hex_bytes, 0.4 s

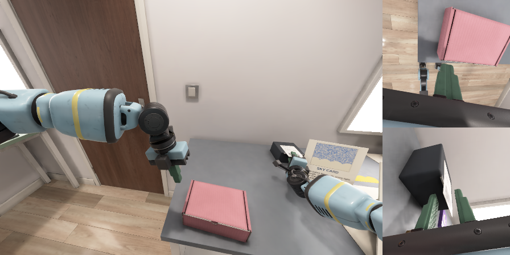R 532 452 520, 48 8 88, 2 -100 8, 30. L -43 330 281, 23 97 -5, 94 -24 -24, 0. Base. Camera 528, 0 47 88, 100 0 0

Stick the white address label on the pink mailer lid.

801806802800800800FFF800800800800800800FEE800800800
